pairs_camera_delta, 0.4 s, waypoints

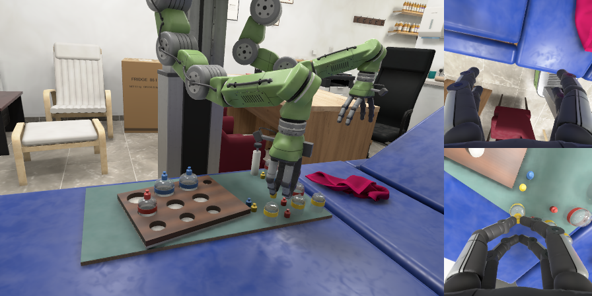R 145 104 709, -7 94 35, 51 -26 82, 3, tips 19 -9 146, 18 10 146, -18 7 146, -18 -4 146. L 526 -112 1147, -7 94 34, -84 13 -52, 126, tips 18 74 147, 18 -74 147, -18 -74 147, -18 74 147. Base. Camera 1134, 7 -94 -34

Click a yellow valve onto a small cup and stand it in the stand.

R: position x=+0 y=+3 z=+1 rotation rx=-0.1 ry=+0.1 rz=-0.1 grip=-3 thumb thumb_x=+0 thumb_y=+12 thumb_z=-6 index index_x=+0 index_y=-18 index_z=-8 middle middle_x=+0 middle_y=-18 middle_z=-9 ring ring_x=+0 ring_y=+18 ring_z=-10 | L: position x=+1 y=+0 z=+0 rotation rx=+0.0 ry=+0.0 rz=-0.1 | base forward=+0 left=+0 turn_left=+0.0
